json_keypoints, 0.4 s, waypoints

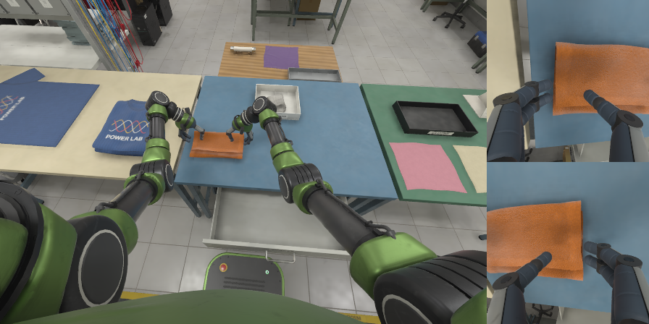R 684 82 856, -1 15 -99, 3 -99 -15, 48, tips 0 -33 145, 12 32 147, -12 32 146. L 678 299 855, 0 -15 -99, 3 -99 15, 48, tips 0 33 145, 12 -32 147, -12 -32 146. Base. Camera 120 8 1601, 51 5 -86, 9 -100 0
{"right": {"points": [684.7, 63.5, 974.2, 682.8, 115.5, 860.8, 684.6, 48.1, 850.4], "thumb": [0.0, -33.2, 145.2], "index": [11.5, 32.0, 146.9], "middle": [-11.5, 32.3, 146.4]}, "left": {"points": [678.1, 316.9, 973.3, 678.8, 265.3, 859.8, 676.8, 332.1, 849.6], "thumb": [0.0, 32.9, 145.2], "index": [11.5, -32.0, 146.6], "middle": [-11.5, -31.6, 146.3]}, "base": [0.0, 0.0, 0.000]}

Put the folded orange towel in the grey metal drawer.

{"right": {"points": [682.9, 63.0, 940.5, 682.0, 114.3, 826.7, 683.8, 46.3, 816.8], "index": [11.5, 32.9, 146.7], "middle": [-11.5, 32.7, 146.6]}, "left": {"points": [676.5, 317.1, 940.2, 677.9, 265.5, 826.7, 676.0, 332.2, 816.5], "thumb": [0.0, 33.1, 145.2], "index": [11.5, -32.2, 146.6], "middle": [-11.5, -31.9, 146.3]}, "base": [0.1, 0.0, 0.000]}
